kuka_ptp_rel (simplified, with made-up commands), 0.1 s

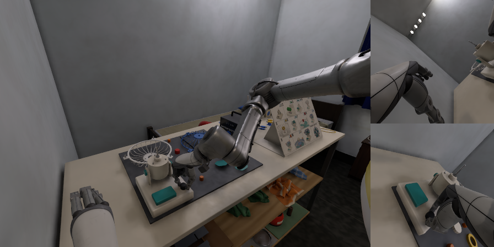R joints 61 41 -97 120 15 -74 100, 532 -42 57, 1 0 -100, 98 20 1, 7, tips 16 34 134, 17 66 135, 7 49 67, -11 47 60. L joints -14 18 -15 125 -13 -18 14, 542 256 157, 81 -3 -59, -56 29 -78, 104, tips 9 10 133, 25 -112 135, 7 -113 135, -11 -113 131. Torso joints 761. Base. Camera 210 315 507, 60 -69 -39, -76 -65 -1

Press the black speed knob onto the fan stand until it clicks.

R: PTP_REL {A1 0.64, A2 0.22, A3 -0.17, A4 0.59, A5 0.42, A6 -0.24, A7 0.28}
R: GRIP(0.0)
R: SET_thumb({thumb_x -2.5, thumb_y -19.6, thumb_z 9.5})
R: SET_index({index_x -4.0, index_y 19.2, index_z 10.7})
L: PTP_REL {A1 -0.06, A2 -0.01, A3 0.00, A4 0.04, A5 -0.02, A6 0.03, A7 -0.01}
